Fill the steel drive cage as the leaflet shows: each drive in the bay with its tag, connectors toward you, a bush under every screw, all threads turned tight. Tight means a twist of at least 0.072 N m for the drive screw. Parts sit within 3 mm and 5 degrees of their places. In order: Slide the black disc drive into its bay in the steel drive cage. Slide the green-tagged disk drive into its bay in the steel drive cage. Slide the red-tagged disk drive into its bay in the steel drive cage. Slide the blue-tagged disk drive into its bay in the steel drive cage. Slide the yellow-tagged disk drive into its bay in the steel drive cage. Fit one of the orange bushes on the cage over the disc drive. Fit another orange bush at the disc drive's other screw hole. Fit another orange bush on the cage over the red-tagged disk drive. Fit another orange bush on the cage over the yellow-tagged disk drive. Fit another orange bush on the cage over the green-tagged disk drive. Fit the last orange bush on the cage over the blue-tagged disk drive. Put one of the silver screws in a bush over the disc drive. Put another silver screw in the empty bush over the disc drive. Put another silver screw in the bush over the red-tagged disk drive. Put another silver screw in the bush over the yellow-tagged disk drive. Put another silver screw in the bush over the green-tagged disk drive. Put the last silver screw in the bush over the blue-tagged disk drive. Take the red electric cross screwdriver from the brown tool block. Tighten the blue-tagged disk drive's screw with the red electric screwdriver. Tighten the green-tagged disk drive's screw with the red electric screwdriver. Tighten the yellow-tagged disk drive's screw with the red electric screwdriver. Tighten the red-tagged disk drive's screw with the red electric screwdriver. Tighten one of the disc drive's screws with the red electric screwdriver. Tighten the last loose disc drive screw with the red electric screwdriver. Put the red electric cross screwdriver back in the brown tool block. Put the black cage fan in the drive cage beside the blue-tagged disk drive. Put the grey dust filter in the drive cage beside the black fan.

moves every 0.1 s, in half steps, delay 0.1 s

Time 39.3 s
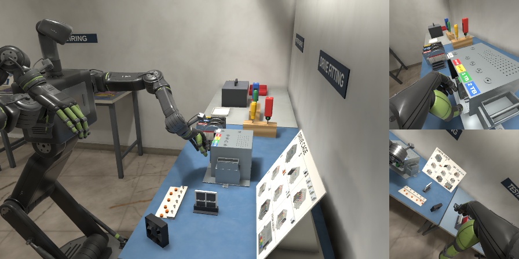C521 R407574445500600500597500478096t515488623i521606624m504606625r487607622l472604602e323562421 L507640544543590491478501402032t515477624i521430625m504430625r487429622l473427609e452571587

L464478553i500499500
L476478581500502500500
L493480599502502501500
L505482606502502501500
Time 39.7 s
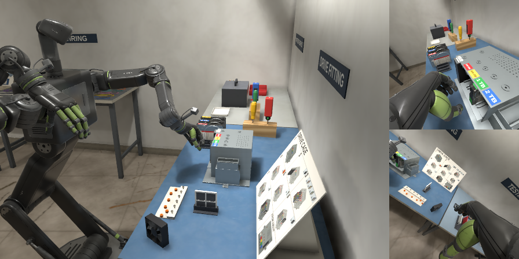C521 R406574445500600500598500478096t515488623i521606624m504606625r487607622l472604602e323562421 L501637554544589490477501403033t515477624i522429625m504429625r487428622l473427609e453566600

L509482607
L509482607502502501500
L508480609
L507482608501502498500
